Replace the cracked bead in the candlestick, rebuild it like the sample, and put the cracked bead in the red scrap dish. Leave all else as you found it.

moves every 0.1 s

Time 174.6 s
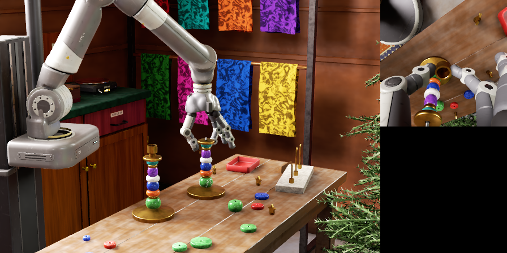C514 R510637745500600499594500535023t500475675i530599675m500521678r470595676e433509723

R499529505500517500500
R500529505501517500500
R499529504501516499500
R499529503500516499500
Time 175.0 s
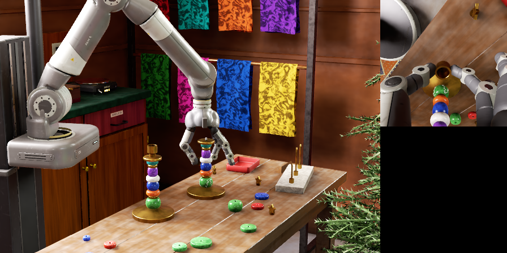C514 R510649747500600500599500513023t500475675i530599675m500521678r470595676e441513725

R499528502500516500500
R500526501500512500500
R500522500500507500500
R500515500
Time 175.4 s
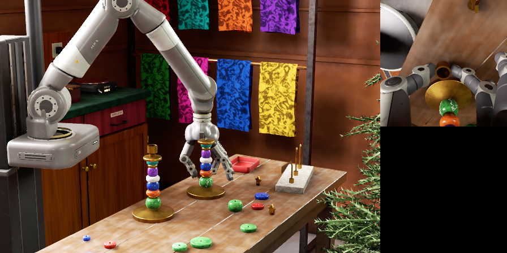C514 R510661748499600500600501494023t500475675i530599675m500521678r470595676e448517728

R500509500500501499500
hold
hold
hold
hold
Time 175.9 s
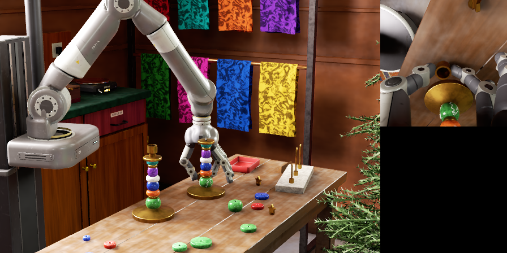C514 R510663748500600500600500493023t500475675i530599675m500521678r470595676e449518729

R500500500t500507498m500489497
Rt500499500m500499500
Rt500498500m500501500
Rt500497500m500502500
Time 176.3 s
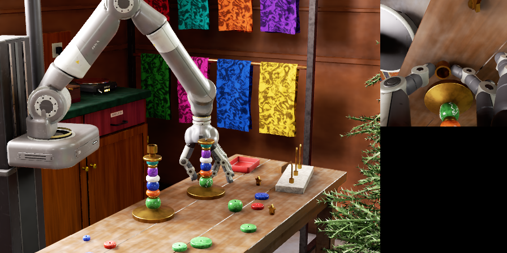C514 R510663748500600500600500493026t500473676i530599675m500523678r470595676e449518729

Rt500497500m500503500
hold
Ri500506497m500504500r500507497
Ri500515491r500518490
Ri500519487r500520488
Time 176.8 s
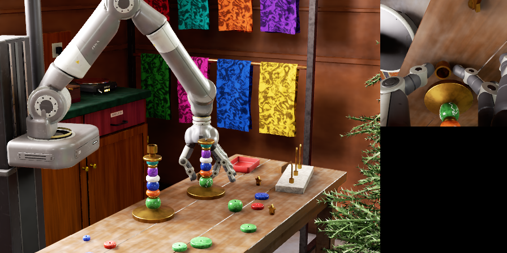C514 R510663748500600500600500493034t500470676i530609670m500527678r470607670e449518729

Ri500517488r500518488
R500493500t500497500i500511491m500503500r500513491
R500482500i500507494r500508493
R500468498t500492500m500507500r500504496
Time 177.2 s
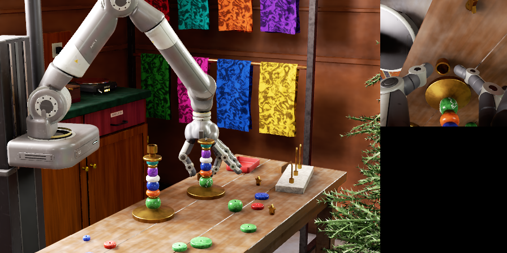C514 R510658748500600500600500493039t500468676i530623658m500530678r470621660e447517728

R500457495t500487500m500512500r500503497
R501451491t500489500r500503497
R502451487i500501499r500503497
R502453482r500503497
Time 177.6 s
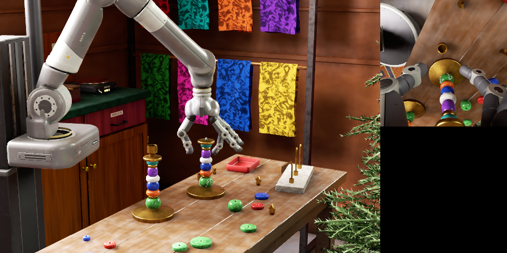C514 R510636743501600500600499493061t500457676i530624657m500541678r470619662e434509726

R503454477r500503497
R504456473r500506494
R504459469
R505467468
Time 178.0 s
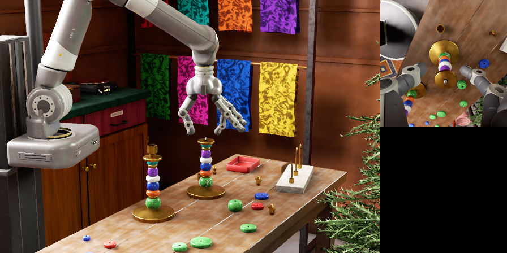C514 R512617731501600500600499493062t500456676i530625657m500541678r470619662e424505723

R504479470
R503494477
R502506487
R501509494
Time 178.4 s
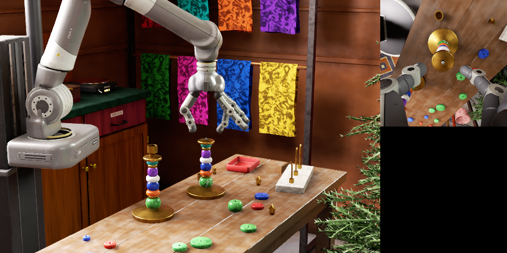C514 R513616722500600500600500493062t500456676i530625657m500541678r470619662e423505721

R500505498
hold
hold
hold
R500504501
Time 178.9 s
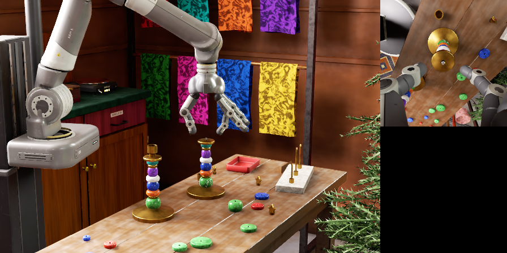C514 R513616722500600500600500493062t500456676i530625657m500541678r470619662e424505720

R500509501
R500514501
R500516500t500501500m500499500
R499514499r500505496
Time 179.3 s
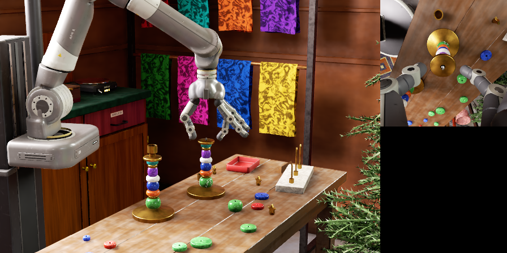C514 R513622722500600500600500493062t500456676i530625657m500541678r470619662e426506720

R499510499
R500504500r500505496
Rr500504497
hold
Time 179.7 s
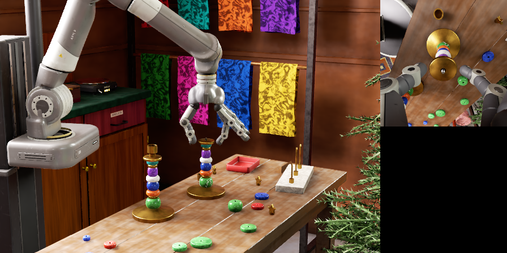C514 R513624722500600500600500493061t500457676i530625657m500541678r470624657e427506720

Rt500505500m500494500
hold
Rt500505500m500494500
Rt500505500m500494500
Rt500501500m500498499
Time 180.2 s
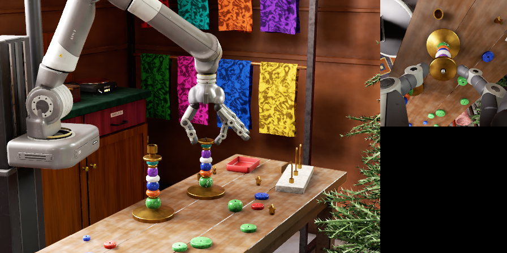C514 R513624722500600500600500493050t500461676i530625657m500535679r470624658e427506720

Rt500504499i500497502m500492498r500499500
Rt500508498i500493506m500486496r500495504
Rt500511497i500492506m500483495r500492506
R500497500i500492506r500493505
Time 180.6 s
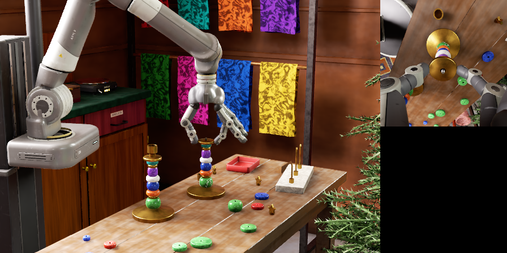C514 R513624722500600500600500493048t500462676i530617663m500534678r470613667e427506720

R500493500t500511498i500492506m500483496r500495503
R500487500i500492505r500499501
R499481500i500492505r500501499
R499480505i500492505
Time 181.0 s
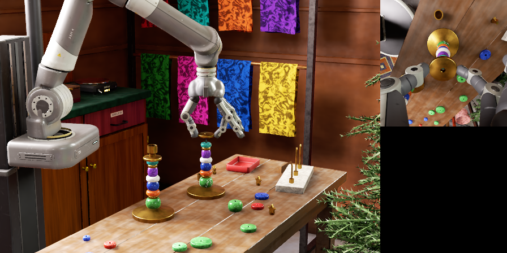C514 R513619722500600500600500493048t500462676i530609668m500534678r470607671e425505720

R498484514i500493504
R497496525i500493504r500496502
R496511534i500493504r500494503
R496526534i500494503r500494503
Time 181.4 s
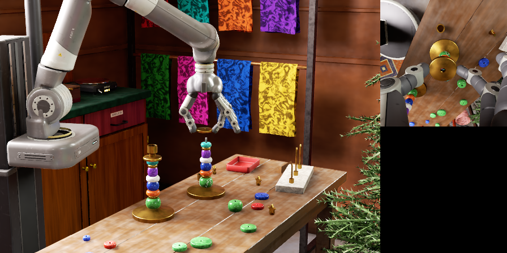C514 R512619734500600500600500493048t500462676i530599674m500534678r470603672e424505723

R496537528i500494503r500494503
R497544519r500494503
R498547513
R499547509r500496502
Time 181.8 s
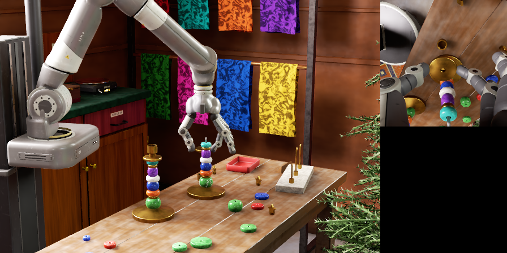C514 R511636742500600499600500493048t500462676i530595676m500534678r470598675e433509725

R499547505
R499539502
R499526500
R499513500
